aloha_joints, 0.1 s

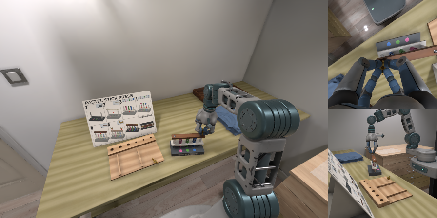R joints 78 -66 12 101 0 66 -29, 458 -239 156, 2 0 -100, 96 29 1, 13, tips 0 -15 158, 17 0 157, 0 16 157, -16 0 157. Torso joints 539. Base. Camera 22 136 724, 75 -24 -61, -31 -95 0
[1.361, -1.151, 0.213, 1.769, -0.004, 1.143, -0.505, 0.08, 0.000, -0.015, 0.158, 0.017, 0.000, 0.157, 0.000, 0.016, 0.157, -0.016, 0.000, 0.157, 0.539, 0.000, 0.000, 0.000]

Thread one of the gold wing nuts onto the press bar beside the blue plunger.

[1.362, -1.151, 0.214, 1.769, -0.004, 1.143, -0.504, 0.00, 0.000, -0.007, 0.154, 0.007, 0.002, 0.152, 0.000, 0.003, 0.151, -0.006, 0.002, 0.153, 0.539, 0.000, 0.000, 0.000]
